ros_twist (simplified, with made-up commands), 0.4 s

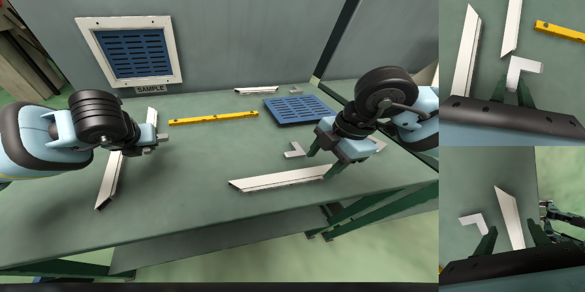R 454 -279 72, 0 1 -100, -98 -18 0, 64. L 518 222 71, 49 9 -87, 18 -98 -1, 23. Base. Head 0 47. Camera 213 0 402, 68 0 -73, 0 -100 0

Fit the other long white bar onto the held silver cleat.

right_twist: {linear: {x: -0.023, y: 0.125, z: 0.002}, angular: {x: 0.39, y: 0.07, z: 0.00}}
right_gripper: {position: 0.064}
left_twist: {linear: {x: 0.000, y: 0.000, z: -0.001}, angular: {x: -0.02, y: -0.02, z: 0.00}}
left_gripper: {position: 0.013}
cmd_vel: {linear: {x: 0.000, y: 0.000}, angular: {z: 0.000}}
head: {pan: 0.00, tilt: 0.00}
